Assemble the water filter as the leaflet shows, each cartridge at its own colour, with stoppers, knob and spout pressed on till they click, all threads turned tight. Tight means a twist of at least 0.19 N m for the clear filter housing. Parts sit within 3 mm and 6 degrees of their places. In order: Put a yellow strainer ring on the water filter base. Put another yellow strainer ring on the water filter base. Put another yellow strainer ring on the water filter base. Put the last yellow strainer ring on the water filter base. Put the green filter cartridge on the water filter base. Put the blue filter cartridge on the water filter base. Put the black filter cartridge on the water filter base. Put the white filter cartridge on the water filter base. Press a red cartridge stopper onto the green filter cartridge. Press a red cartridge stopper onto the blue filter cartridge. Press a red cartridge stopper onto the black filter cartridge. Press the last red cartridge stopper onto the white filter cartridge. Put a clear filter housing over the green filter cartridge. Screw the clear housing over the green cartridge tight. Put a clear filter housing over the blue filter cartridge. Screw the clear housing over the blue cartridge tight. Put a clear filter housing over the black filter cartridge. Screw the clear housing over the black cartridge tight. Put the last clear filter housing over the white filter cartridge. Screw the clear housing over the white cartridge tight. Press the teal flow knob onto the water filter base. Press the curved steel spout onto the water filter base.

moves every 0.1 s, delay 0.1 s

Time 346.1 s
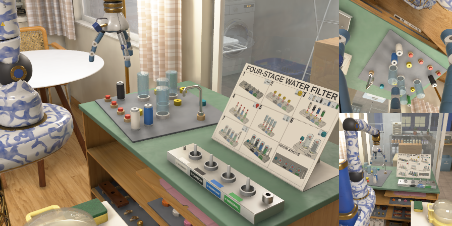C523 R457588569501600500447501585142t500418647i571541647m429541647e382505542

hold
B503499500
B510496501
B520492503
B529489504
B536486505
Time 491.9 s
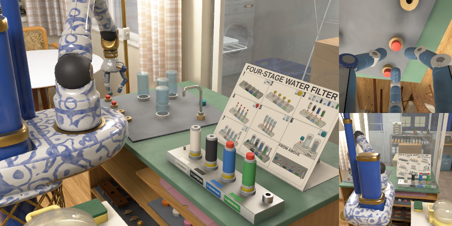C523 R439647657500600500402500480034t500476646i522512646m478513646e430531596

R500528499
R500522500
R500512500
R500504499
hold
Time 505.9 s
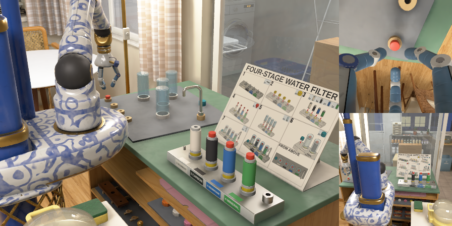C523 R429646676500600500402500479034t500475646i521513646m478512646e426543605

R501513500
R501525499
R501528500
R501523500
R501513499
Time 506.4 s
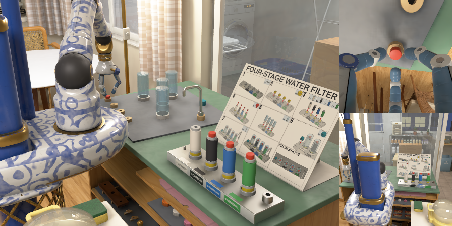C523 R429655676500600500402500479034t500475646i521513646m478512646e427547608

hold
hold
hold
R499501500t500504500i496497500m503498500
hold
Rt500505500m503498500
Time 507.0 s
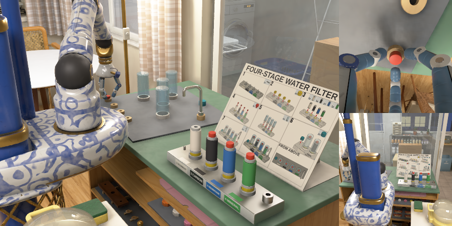C523 R429658676500600501402500480031t500477646i520512646m479512646e427549609

R500500499t500504500i496498500m504498500
Rt500504500i496498500
Rt500504500i496498500m504498500
Rt500504500i496498500m504498500
Rt500499500i500499500
Rt500502499i497498498m503498499
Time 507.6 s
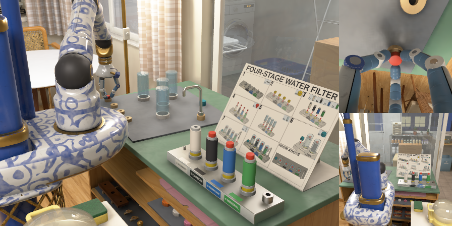C523 R429658676500600501402500480019t500483647i515509647m484509647e427549609

R500499500t500507497i491495495m508496496
R500496500t500512495i486493492m512493493
R500494500t500511495i486493493m512493493
R500495500i487492493m512493493
hold
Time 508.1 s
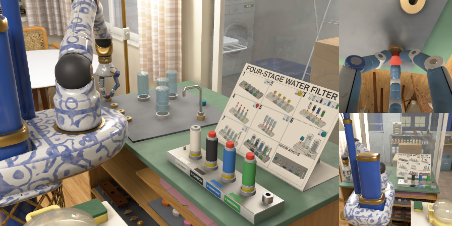C523 R429657676500600501402500480016t500484646i514508646m485508646e427548609

hold
hold
R503488495500502500500
R507477489500505500500
R515475477500509500500e501473483
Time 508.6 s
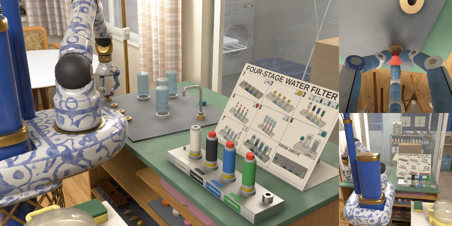C523 R430655675500600501402500481016t500484646i514508646m486508646e427546608

R522480467499512500500
R526484460499514500500
R529487456499515500500
R529489455499516500500
R529489454499516500500
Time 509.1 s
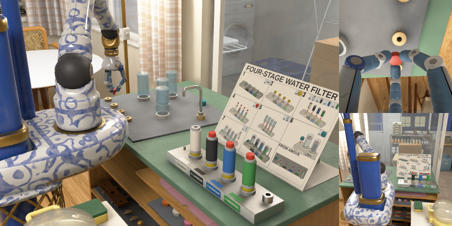C523 R441645658500600501400500502016t500484646i514508646m486508646e430530595

R530489454499516500500
R530489454499516500500e506480473
R530490455499515500500e505482474
R529490455499515500500
R530490455499516500500
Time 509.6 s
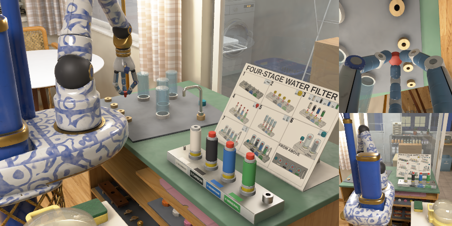C523 R456639633500600501405499531016t500484646i514508646m486508646e434518580

R530490455499516500500
R529490455498515500500
R530489454498515500500
R530489455499515500500
R530490455499515500500
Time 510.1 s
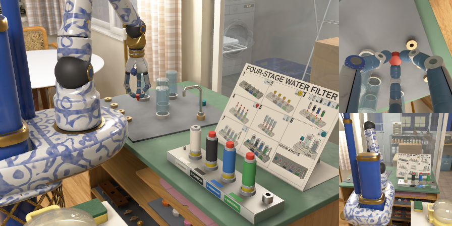C523 R471634609500600501417499556016t500484646i514508646m486508646e438511565

R530490455499516500500
R530489455499516499500
R530489455499515499500
R530490455499515500500
R530490455499516500500
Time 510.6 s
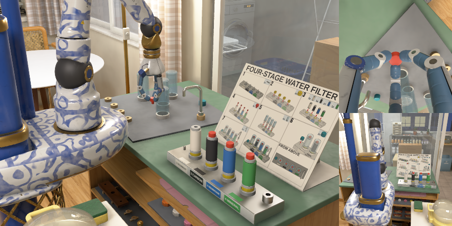C523 R486628585500600501436499577016t500484646i514508646m486508646e440507551

R531490455499516500500
R530490455498515500500
R531490456498515499500
R531489455499515499500
R531490454499516500500e511503505
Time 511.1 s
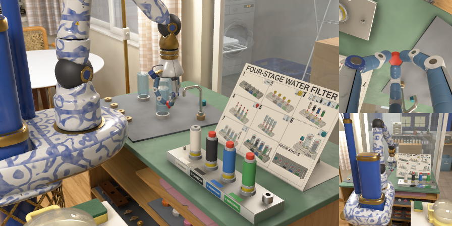C523 R500623563499600501458499591016t500484646i514508646m486508646e442507545

R531491455499516500500
R530492457499515499500
R528496459499514499500
R524502465499512500500
R516510477499508500500
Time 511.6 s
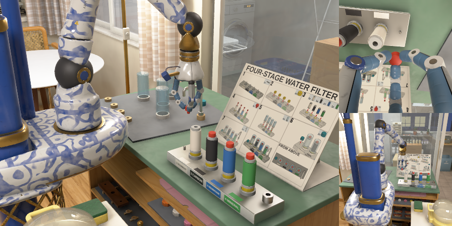C523 R516619537500600501488499599016t500484646i514508646m486508646e451509547

R508515488499505499500
R502511495
hold
R500500500
hold
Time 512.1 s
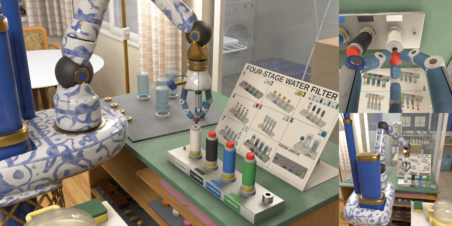C523 R520624530500600500496500600016t500484646i514508646m486508646e458512550

R500501500
R500503499
R499505498
R499507499
R499508500
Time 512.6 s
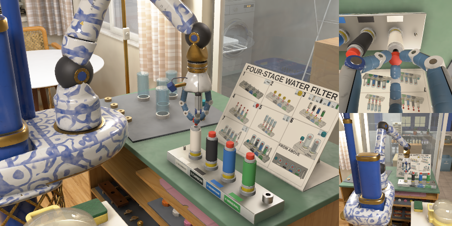C523 R520625530500600500496500600016t500484646i514508646m486508646e459512550

R500507500
R500504500
R500502500
hold
hold
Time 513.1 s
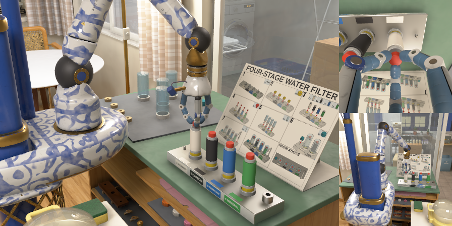C523 R520628530500600500496500600016t500484646i514508646m486508646e461513551

hold
R500502500t500515492i482489489m518489489
R500504500t500518490i479487486m521487486
R500506500i478487486
R500506500
R500508500
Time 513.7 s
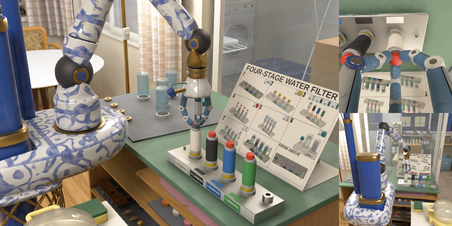C523 R520629530500600500496500600015t500485646i514508646m486508645e462514551

R500510500
R500512500500500500500i477487485
R500513500
hold
R500511500
R500504500
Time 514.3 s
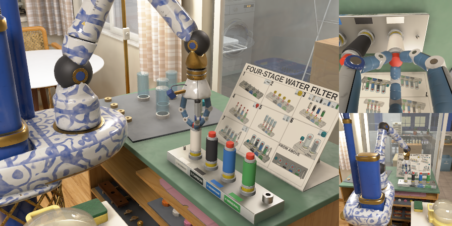C523 R520630530501600500496500600015t500485645i513508644m486508644e463514551

R500498501e497500503
R500495501e497499503
R500494500
hold
R500498500
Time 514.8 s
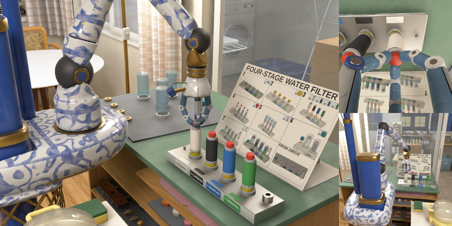C523 R520628530500600500496500600015t500485645i513508645m486508645e461513551

hold
Rm522488487
Rt500513493i483490490m517491490
R500503500t500505498i494496497m506497497
R500505500t500499500i501500500m499500500
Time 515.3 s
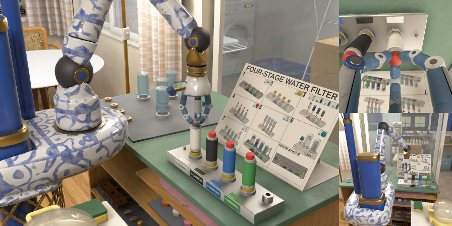C523 R520628530500600500496500600016t500485645i513508645m486508645e461513551

R500504500t500499500i501501500m499500500
Rt500498500i501501500m499501500
Rt500498500i501501500m498501500
Rt500494500i505503500m495503500
R501498500t500488500i511506500m489506500
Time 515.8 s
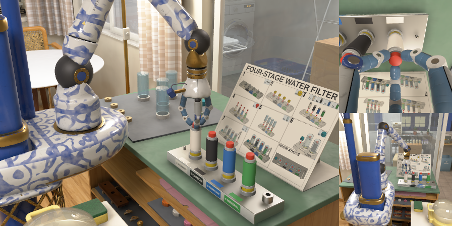C523 R520629530500600500496500600022t500481646i516510646m483509646e462514551

R500494501t500483501i515508501m485509501
R498484507500496500500t500483501i516509501m485509501
R495477515500492500500
R491479529500488500500t500494500
R487486542500486500500
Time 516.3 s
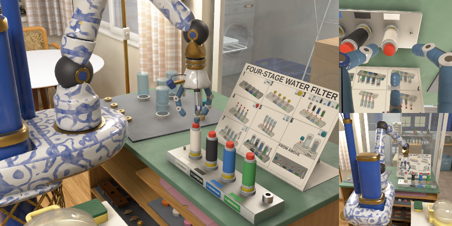C523 R519622534501600500489500599062t500461647i533520647m466519647e457511550

R485493551500485501500
R484499554500484501500i501500500
R484503555500484500500
R483504555500484500500
R483503554501484501500
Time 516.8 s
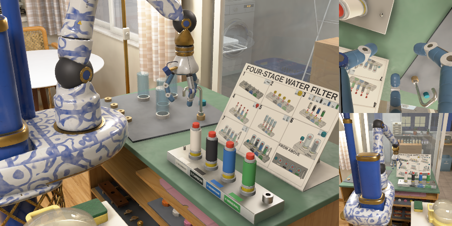C523 R511620562501600499461501592065t500459647i535520647m465520647e447508550

R484503554501484501500e496504518
R484504555501484501500
R484504555501483500500
R484503554501484500500
R484503554501484500500
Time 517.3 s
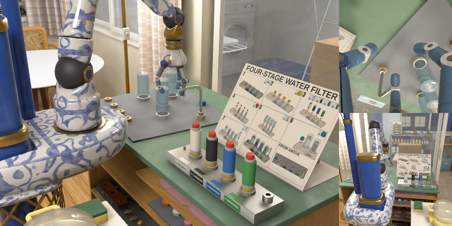C523 R503622591500600499435501576065t500459647i535520647m465520647e445511560

R484504555501484500500
R484504554501484501500
R486503549501486501500
R488503544501487500500e498511523
R490502535501490500500
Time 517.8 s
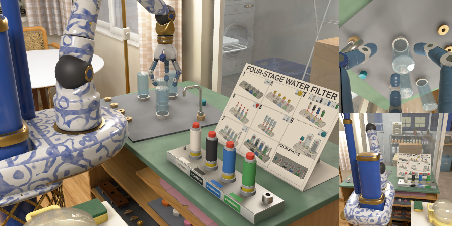C523 R496624619500600499417500555065t500459647i535520647m465520647e446516572

R492502527501492500500
R496501514
hold
hold
hold
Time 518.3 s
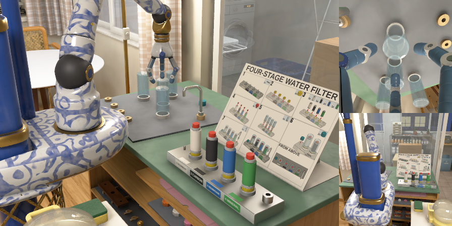C523 R493625629500600500412500547065t500459647i535520647m465520647e446519579

R499512498
R498524497501500500500
R499527498
R500521499
R500512500
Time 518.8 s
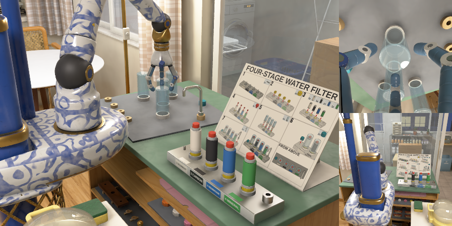C523 R492634628500600500412500547065t500459647i535520647m465520647e447521581

hold
hold
hold
Rt500505500i495497500m504498500
hold
Rt500505500m504498500
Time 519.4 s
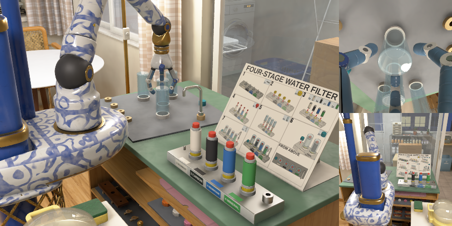C523 R492636628500600501412500547061t500462647i533519647m466519647e448522582

Rt500506500i495497500m504498500
Rt500506500i495497500m504498500
Rt500506500i495497500m504498500
Rt500500499i500500499m504498500
Rt500505498i495497498m504497499
Rt500511496i487492495m511493496
Rt500517495i480488492m518490493
Rt500517494i479487491m519489491
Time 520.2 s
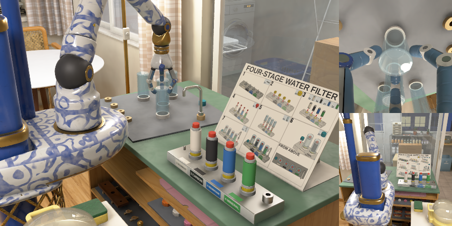C523 R492636628500600501412500547049t500468646i528517647m472516647e448522582

Rm519489492
hold
hold
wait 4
R500492499
R501479499500502500500
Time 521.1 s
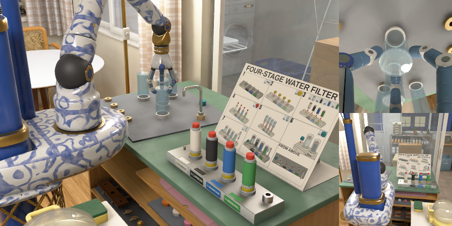C523 R492636628500600501412500547048t500469646i528517646m473516646e448522582

R502466495500505500500
R504457489500508500500
R508456480500510500500
R513460470500511500500e492485473
R518469461499511500500
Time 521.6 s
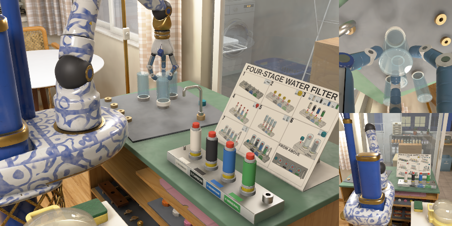C523 R494618623500600501417500556048t500469646i528517646m473516646e444515572

R520478455499511500500
R522485451499511500500i481486492
R522489449499510501500
R522491449499510501500
R522491449500511500500
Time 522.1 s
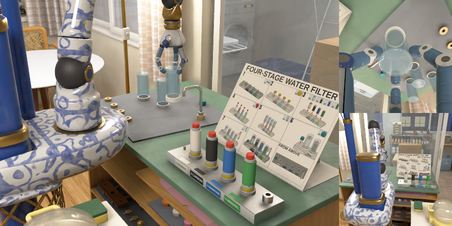C523 R504607600500600501430500571048t500469646i528516646m473516646e443509558

R522491450500511500500
R522491450499511500500
R522492450499511500500
R522491450499511500500
R522491450499511500500
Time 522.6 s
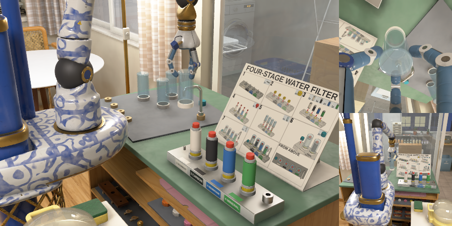C523 R514603575500600501444499583048t500469646i528516646m473516646e444508549

R522491450499511500500
R522492450499511499500e511503502
R522491450499511499500
R522491451499510499500
R522492450500511500500
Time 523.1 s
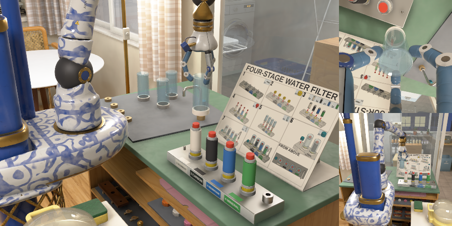C523 R526598545500600501464499593048t500469646i528516646m473516646e449509548

R523492450500511500500
R523491450499511500500
R522491449499511499500
R522491449499511499500
R522492450500511499500e534517491
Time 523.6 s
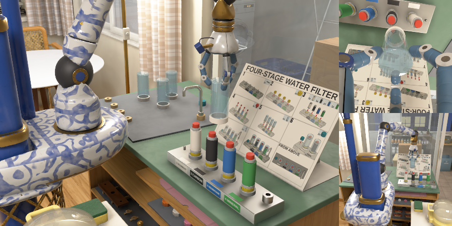C523 R538593518500600501483499599048t500469646i528516646m473516646e464514547

R522492450500510500500e535519487
R522494450499510500500e535521481
R522497449499511499500e534523476
R520505455500511499500
R516516464500509499500
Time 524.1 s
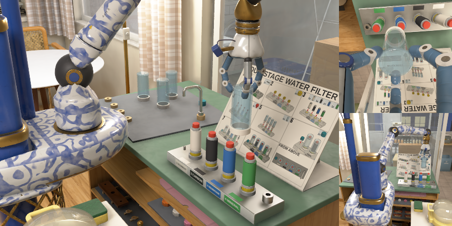C523 R548590494499600500501500600048t500469646i528516646m473516646e482525538

R510523476500507499500
R505524489499504499500
R501518498499502499500
R500509501
hold
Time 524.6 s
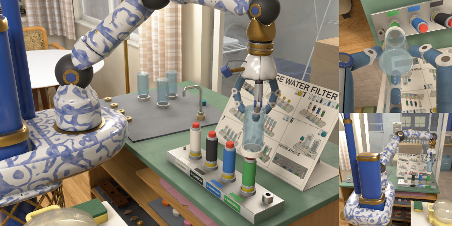C523 R553600480500600500514500599048t500469646i528516646m473516646e490532531

hold
hold
R497505500
R496513499
R497524499
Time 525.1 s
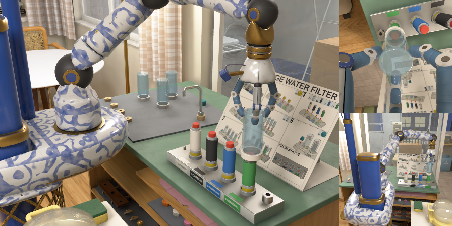C523 R553603480501600500514500599048t500469646i528516646m473516646e490532531

R499532499
R500537500e510511504
R500537500
R500531500
R499521499
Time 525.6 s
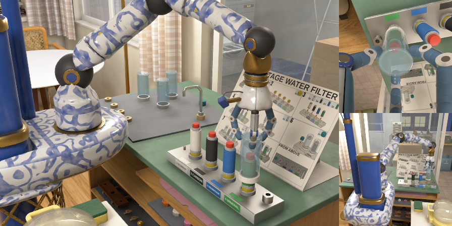C523 R553620480500600500514500599048t500469646i528516646m473516646e494536532

R499510500i480487491m517488492
hold
hold
hold
R501502499500500501500
R501504499
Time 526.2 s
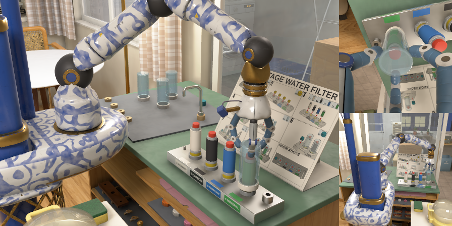C523 R552624480500600500514500599047t500469646i528516646m473516646e495537532

R500506499500500501500
R499505500
R500503501
R500502501500504499500
R499501501500523499500
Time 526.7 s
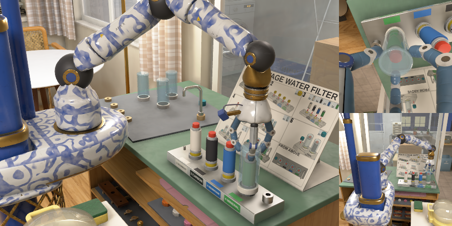C523 R552627479499600500514500599047t500469646i528516646m473516646e496539532

R500501500500543500500e506508510
R500501500500554501500
R500501500500556501500
R500501500500557500500
R500501500500556500500e507512512
